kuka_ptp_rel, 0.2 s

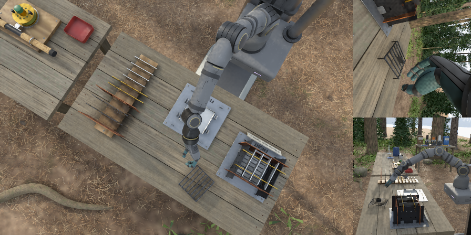R joints 22 51 27 71 36 22 -116, 702 19 922, 54 -17 -82, 44 89 11, 20, tips 13 23 105, 18 56 106, 4 56 105. Torso joints 525. Base. Camera 694 -36 1919, -12 -7 -99, -51 86 0

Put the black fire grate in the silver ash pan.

PTP_REL {A1 -7.64, A2 6.30, A3 -2.63, A4 -10.66, A5 -4.01, A6 0.49, A7 0.40}
